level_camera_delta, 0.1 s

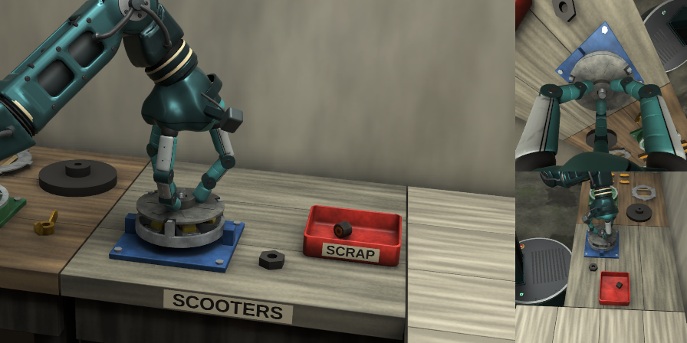R -73 422 984, 0 100 -2, -98 0 -20, 29, tips 0 -22 151, 21 12 151, -20 11 151. Base. Camera 489, 2 37 93, 100 -5 0

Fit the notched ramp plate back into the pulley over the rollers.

R500503500500500500485t500515492i477485487m520488488 B500500500
